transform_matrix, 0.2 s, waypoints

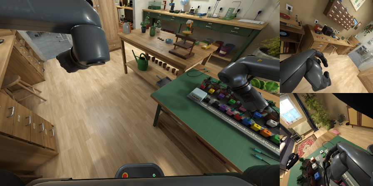R 363 -572 169, 7 -84 -54, -97 6 -23, 0, tips 15 42 108, 24 50 109, 6 45 63, -14 43 56. L 507 241 344, 90 19 -40, 31 -91 27, 5, tips 17 -31 108, 25 -61 109, 6 -44 75, -13 -40 66. Base. Head -1 47. Camera 130 -4 527, 68 -2 -74, -3 -100 0
right matrix: -0.223 -0.972 0.074 0.363 -0.539 0.060 -0.840 -0.572 0.812 -0.228 -0.537 0.169; gripper: 0.000; thumb: 0.015 0.042 0.108; index: 0.024 0.050 0.109; middle: 0.006 0.045 0.063; ring: -0.014 0.043 0.056
left matrix: 0.310 0.310 0.899 0.507 0.364 -0.912 0.189 0.241 0.878 0.269 -0.396 0.344; gripper: 0.005; thumb: 0.017 -0.031 0.108; index: 0.025 -0.061 0.109; middle: 0.006 -0.044 0.075; ring: -0.013 -0.040 0.066
base: 0.000 0.000 0.000
head: -0.026 0.828

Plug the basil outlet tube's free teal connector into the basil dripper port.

right matrix: -0.226 -0.971 0.074 0.365 -0.541 0.062 -0.839 -0.568 0.810 -0.229 -0.539 0.175; thumb: 0.019 0.049 0.104; index: 0.024 0.044 0.105; ring: -0.013 0.042 0.057
left matrix: 0.310 0.310 0.899 0.507 0.366 -0.911 0.188 0.242 0.878 0.271 -0.396 0.344; gripper: 0.004; thumb: 0.017 -0.032 0.107; index: 0.026 -0.061 0.109
